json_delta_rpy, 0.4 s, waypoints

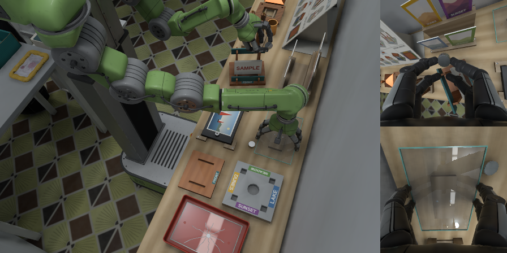R 608 -25 19, 0 0 -100, -100 0 0, 126, tips 19 -71 147, 18 71 147, -18 71 147, -18 -71 147. L 456 246 191, 50 28 -82, -10 -92 -38, 20, tips 18 18 147, 18 -18 147, -18 -13 145, -18 13 145. Base. Camera 596 -561 986, -28 42 -86, 92 39 -11

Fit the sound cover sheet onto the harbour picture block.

{"right": {"position": {"x": -2.0, "y": -0.6, "z": 7.3}, "grip": 0.88, "thumb": {"thumb_x": 0.0, "thumb_y": 22.4, "thumb_z": 4.1}, "index": {"index_x": 0.0, "index_y": -35.9, "index_z": 5.0}, "middle": {"middle_x": 0.0, "middle_y": -36.9, "middle_z": 5.0}, "ring": {"ring_x": 0.0, "ring_y": 36.1, "ring_z": 5.0}}, "left": {"position": {"x": 0.1, "y": -0.1, "z": 0.1}, "grip": 0.03, "thumb": {"thumb_x": 0.0, "thumb_y": -8.4, "thumb_z": -2.9}, "index": {"index_x": 2.0, "index_y": 11.6, "index_z": -4.7}, "middle": {"middle_x": 0.0, "middle_y": 7.6, "middle_z": -3.1}, "ring": {"ring_x": 0.0, "ring_y": -7.6, "ring_z": -3.1}}}
